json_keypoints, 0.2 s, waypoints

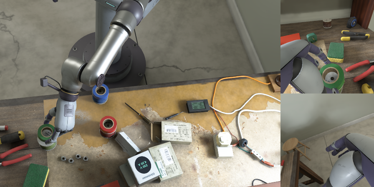R 481 -11 264, 66 36 -66, 27 -93 -24, 106, tips 16 -12 136, 28 115 137, 6 116 138, -18 116 134. L 823 289 84, 39 -35 -85, -64 -77 2, 27, tips 16 -16 137, 26 -88 138, 6 -31 79, -11 -28 71. Camera 1093 673 1199, -46 -16 -87, -53 84 13
{"right": {"points": [401.5, -55.0, 342.6, 463.9, 47.1, 279.0, 498.2, -70.0, 249.0], "thumb": [16.4, -12.1, 135.7], "index": [28.4, 114.7, 137.3], "middle": [5.5, 115.8, 137.9], "ring": [-17.6, 115.8, 133.9]}, "left": {"points": [777.1, 330.6, 186.8, 808.4, 270.8, 84.9, 838.5, 307.1, 83.7], "thumb": [15.5, -15.9, 136.6], "index": [25.8, -87.7, 138.3], "middle": [5.5, -31.4, 79.3], "ring": [-11.0, -28.0, 70.7]}}

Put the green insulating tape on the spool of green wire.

{"right": {"points": [401.7, -55.0, 342.6, 464.0, 47.1, 279.0, 498.3, -69.9, 248.9]}, "left": {"points": [778.0, 330.3, 185.7, 814.7, 276.2, 83.7, 835.3, 301.2, 83.0], "thumb": [17.3, -29.2, 135.6], "index": [24.8, -74.1, 136.3], "middle": [5.5, -31.4, 79.1], "ring": [-10.9, -28.0, 70.5]}}
